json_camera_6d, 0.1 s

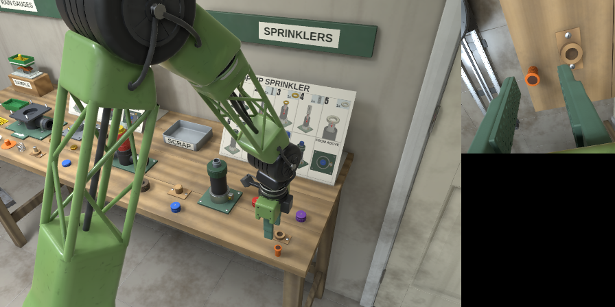R 107 198 931, 5 79 61, 44 -56 70, 40. Base. Camera 799, -6 -80 -60
{"arm": {"position": [0.107, 0.198, 0.931], "rotation": [-0.895, -0.231, 0.381, 0.442, -0.563, 0.698], "gripper": 0.040}, "base": [0.000, 0.000, 0.000]}

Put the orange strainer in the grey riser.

{"arm": {"position": [0.123, 0.224, 0.926], "rotation": [-0.939, -0.159, 0.304, 0.338, -0.582, 0.740], "gripper": 0.040}, "base": [0.000, 0.000, 0.000]}
